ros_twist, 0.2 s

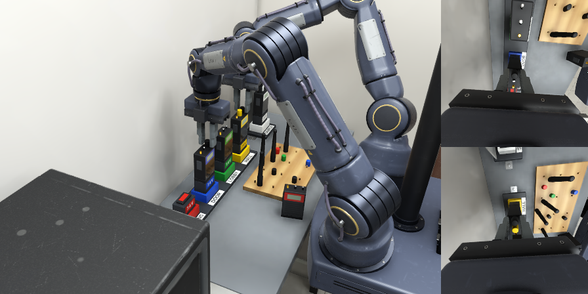R 490 -192 179, 0 0 -100, -100 -1 0, 23. L 491 37 177, 0 0 -100, -100 0 0, 23. Base. Camera 17 915 763, 38 -77 -52, -89 -45 1

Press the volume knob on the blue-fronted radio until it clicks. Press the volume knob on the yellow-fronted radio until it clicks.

right_twist: {linear: {x: 0.001, y: 0.001, z: 0.056}, angular: {x: 0.00, y: 0.00, z: 0.00}}
right_gripper: {position: 0.023}
left_twist: {linear: {x: 0.000, y: -0.002, z: 0.052}, angular: {x: 0.00, y: 0.00, z: 0.00}}
left_gripper: {position: 0.023}
cmd_vel: {linear: {x: 0.000, y: 0.000}, angular: {z: 0.00}}
